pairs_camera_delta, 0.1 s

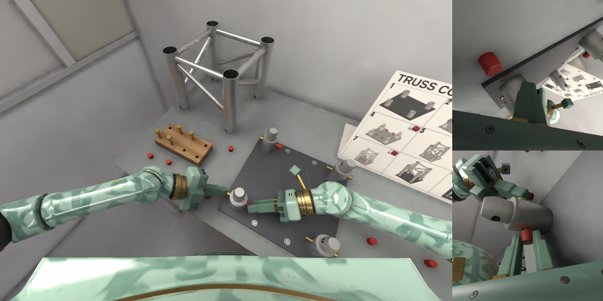R 77 161 497, -93 19 32, 32 -5 95, 17. L -10 122 524, 86 19 48, 35 -90 -27, 0. Base. Head 0 57. Camera 554, 0 -54 -84

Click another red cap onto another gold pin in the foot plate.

R: position x=+3 y=+0 z=+0 rotation rx=+0.3 ry=+0.2 rz=+0.4 grip=-17 | L: position x=-2 y=+0 z=-2 rotation rx=-0.4 ry=+0.8 rz=+0.2
